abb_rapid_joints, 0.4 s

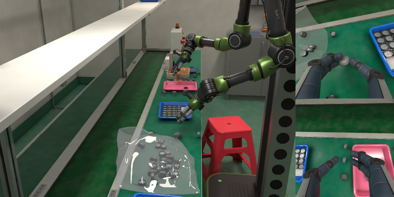R joints 38 -3 92 48 -99 36, 468 -352 152, 52 7 -85, 14 -99 0, 26, tips 0 -22 145, 12 21 147, -12 21 147. L joints 7 -25 94 49 -58 32, 392 182 72, 64 3 -77, -17 -97 -18, 19, tips 0 19 145, 12 -13 145, -12 -22 147. Torso joints 776. Base. Camera 305 1668 749, 16 -92 -36, -99 -16 -2
T_ROB_R: MoveAbsJ [37.8,-3.5,91.5,48.3,-99.1,35.6], vmax, fine, tool0;
T_ROB_R: g_MoveTo 25.9;
T_ROB_R: Set_thumb [0.0,-22.1,145.2];
T_ROB_R: Set_index [11.5,20.8,146.6];
T_ROB_R: Set_middle [-11.5,20.8,146.6];
T_ROB_L: MoveAbsJ [7.3,-25.1,94.3,49.4,-58.0,31.7], vmax, fine, tool0;
T_ROB_L: g_MoveTo 19.5;
T_ROB_L: Set_thumb [0.0,19.1,145.2];
T_ROB_L: Set_index [11.5,-13.3,144.8];
T_ROB_L: Set_middle [-11.5,-21.7,147.1];
Set_torso [776.2];
Set_base [0.0,0.0,0.0];

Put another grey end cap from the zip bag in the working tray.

T_ROB_R: g_MoveTo 26.5;
T_ROB_R: Set_thumb [0.0,-22.4,145.3];
T_ROB_R: Set_index [11.5,20.5,146.2];
T_ROB_R: Set_middle [-11.5,20.5,146.2];
T_ROB_L: MoveAbsJ [-1.4,-17.7,95.1,21.5,-76.4,25.8], vmax, fine, tool0;
T_ROB_L: g_MoveTo 4.9;
T_ROB_L: Set_thumb [0.0,14.8,144.0];
T_ROB_L: Set_index [11.5,-15.0,145.9];
T_ROB_L: Set_middle [-11.5,-13.7,145.0];
